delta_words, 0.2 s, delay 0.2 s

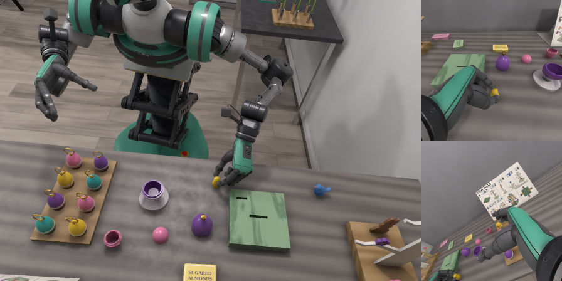R -297 500 516, 78 33 -53, -56 -2 -83, 96, tips 15 -12 123, 21 106 124, 4 106 125, -13 107 122, -28 104 102. L 87 707 435, -54 83 -15, -27 0 96, 7, tips 15 -30 125, 16 -61 126, 6 -44 75, -10 -40 66, -21 -39 59. Camera 750, 7 77 63, 100 -9 0

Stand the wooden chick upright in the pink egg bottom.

L left 4 up 12 near 3 close 7t500491498i501508498m500500495r500500495l501499496
